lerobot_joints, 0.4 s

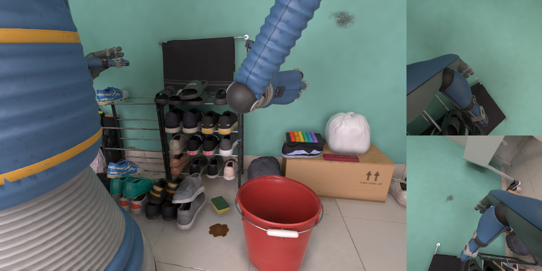R joints 120 76 -12 123 -49 90 74, 510 -628 674, 96 25 12, 27 -94 -22, 154, tips 26 -17 196, 37 167 199, 7 168 200, -22 168 194. L joints 80 33 48 115 -52 92 30, 657 56 744, 59 -79 14, -74 -61 -28, 154, tips 26 17 196, 37 -167 199, 7 -168 200, -22 -169 194. Torso joints 4. Camera -374 -609 771, 90 25 -36, 25 -97 -6
{"right_j1.pos": 120.3, "right_j2.pos": 75.6, "right_j3.pos": -11.8, "right_j4.pos": 122.8, "right_j5.pos": -49.2, "right_j6.pos": 90.4, "right_j7.pos": 74.2, "right_grip.pos": 100, "right_thumb_x.pos": 26.4, "right_thumb_y.pos": -17.3, "right_thumb_z.pos": 196.4, "right_index_x.pos": 37.1, "right_index_y.pos": 167.0, "right_index_z.pos": 198.5, "right_middle_x.pos": 7.0, "right_middle_y.pos": 167.8, "right_middle_z.pos": 199.6, "right_ring_x.pos": -22.0, "right_ring_y.pos": 168.4, "right_ring_z.pos": 193.7, "left_j1.pos": 80.0, "left_j2.pos": 33.2, "left_j3.pos": 48.0, "left_j4.pos": 115.0, "left_j5.pos": -52.3, "left_j6.pos": 92.4, "left_j7.pos": 29.6, "left_grip.pos": 100, "left_thumb_x.pos": 26.5, "left_thumb_y.pos": 17.3, "left_thumb_z.pos": 196.4, "left_index_x.pos": 37.1, "left_index_y.pos": -167.0, "left_index_z.pos": 198.5, "left_middle_x.pos": 7.0, "left_middle_y.pos": -167.6, "left_middle_z.pos": 199.6, "left_ring_x.pos": -22.1, "left_ring_y.pos": -168.6, "left_ring_z.pos": 193.6, "t1.pos": 3.7}

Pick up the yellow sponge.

{"right_j1.pos": 119.0, "right_j2.pos": 75.4, "right_j3.pos": -11.0, "right_j4.pos": 122.6, "right_j5.pos": -49.2, "right_j6.pos": 90.0, "right_j7.pos": 73.0, "right_grip.pos": 98, "right_thumb_x.pos": 26.4, "right_thumb_y.pos": -9.3, "right_thumb_z.pos": 198.4, "right_index_x.pos": 37.1, "right_index_y.pos": 159.0, "right_index_z.pos": 199.5, "right_middle_x.pos": 7.0, "right_middle_y.pos": 159.8, "right_middle_z.pos": 199.6, "right_ring_x.pos": -22.1, "right_ring_y.pos": 160.4, "right_ring_z.pos": 193.7, "left_j1.pos": 79.9, "left_j2.pos": 33.2, "left_j3.pos": 48.0, "left_j4.pos": 114.9, "left_j5.pos": -52.3, "left_j6.pos": 92.3, "left_j7.pos": 29.6, "left_grip.pos": 100, "left_thumb_x.pos": 26.4, "left_thumb_y.pos": 17.3, "left_thumb_z.pos": 196.4, "left_index_x.pos": 37.1, "left_index_y.pos": -167.0, "left_index_z.pos": 198.5, "left_middle_x.pos": 7.0, "left_middle_y.pos": -167.6, "left_middle_z.pos": 199.6, "left_ring_x.pos": -22.1, "left_ring_y.pos": -168.6, "left_ring_z.pos": 193.6, "t1.pos": 3.7}
